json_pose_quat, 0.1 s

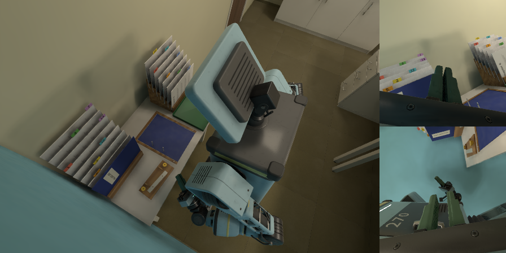R 177 -197 175, 23 97 2, 0 2 -100, 16. L 196 237 239, 81 -40 43, -11 -83 -55, 4. Base. Camera 90 422 1126, 20 -44 -87, -86 -51 6
{"right": {"position": [0.177, -0.197, 0.175], "rotation": [0.710, -0.695, 0.081, -0.081], "gripper": 0.016}, "left": {"position": [0.196, 0.237, 0.239], "rotation": [0.087, -0.455, 0.282, -0.840], "gripper": 0.004}, "base": [0.000, 0.000, 0.000]}

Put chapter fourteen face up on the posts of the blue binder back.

{"right": {"position": [0.177, -0.197, 0.174], "rotation": [0.709, -0.695, 0.080, -0.082]}, "left": {"gripper": 0.007}, "base": [0.000, 0.000, 0.025]}
